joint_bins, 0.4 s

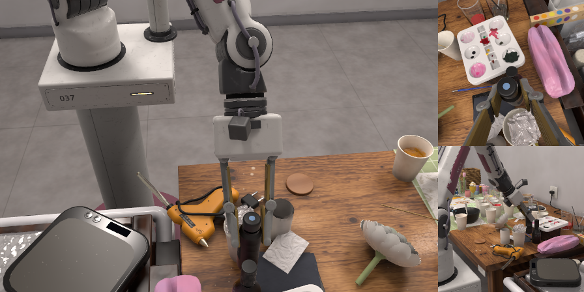R joints -38 37 103 -69 25 -80, 597 310 149, 61 -2 -79, -3 -100 -1, 34. Camera 952 226 677, -72 7 -69, 10 100 0

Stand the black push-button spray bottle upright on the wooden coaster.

127 115 124 160 136 93 50
